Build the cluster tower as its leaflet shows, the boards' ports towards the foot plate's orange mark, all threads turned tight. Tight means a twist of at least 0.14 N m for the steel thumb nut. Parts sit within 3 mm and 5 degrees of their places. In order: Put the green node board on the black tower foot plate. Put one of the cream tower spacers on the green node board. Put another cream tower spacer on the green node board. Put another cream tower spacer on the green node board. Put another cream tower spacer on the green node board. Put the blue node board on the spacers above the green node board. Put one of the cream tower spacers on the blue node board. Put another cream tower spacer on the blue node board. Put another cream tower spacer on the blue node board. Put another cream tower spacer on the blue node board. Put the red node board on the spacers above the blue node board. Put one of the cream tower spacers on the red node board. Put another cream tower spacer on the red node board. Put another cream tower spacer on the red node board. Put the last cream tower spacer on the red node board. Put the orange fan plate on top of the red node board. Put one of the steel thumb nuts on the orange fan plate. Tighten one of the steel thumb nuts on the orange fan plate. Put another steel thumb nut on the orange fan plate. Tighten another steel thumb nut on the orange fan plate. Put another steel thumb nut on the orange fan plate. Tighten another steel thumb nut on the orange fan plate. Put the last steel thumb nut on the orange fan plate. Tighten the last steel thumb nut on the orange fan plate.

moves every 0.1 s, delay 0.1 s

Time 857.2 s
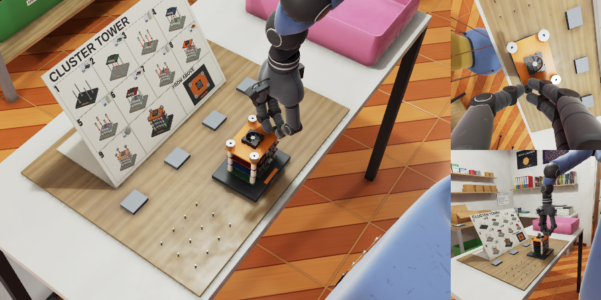C552 R531732453501600499447501585003t500486676i515512678m485512677e620599494

Rm500502502
R500502498500503500500
R499502498500512500500t500499501
R499502498499523500500m500502502
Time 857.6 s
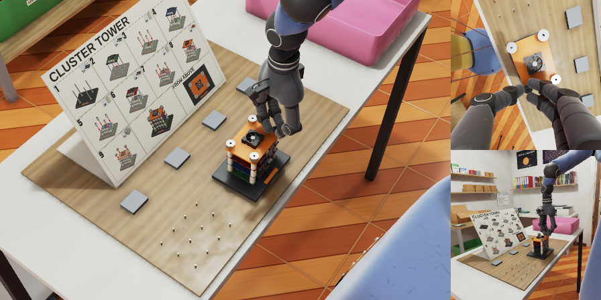C552 R531732453501600500453501588004t500486676i515512678m485512678e620599494

R499502498499535500500e503507505
R499502498500544500500
R498501498500548500500t500501500e502506504
R499501499500548500500i500501500
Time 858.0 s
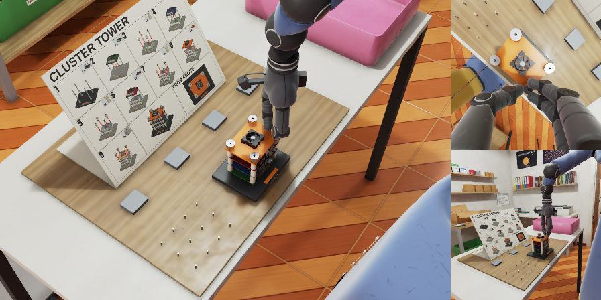C552 R530733453500600499509501600006t500485677i515511678m485515679e620601495

R499501499500548500500e504508506
R499501499499548500500t500501499i500502501m500498500
R499501499499549500500t500502499m500498499e503506504
R499501499500549500500i500502501m500497499
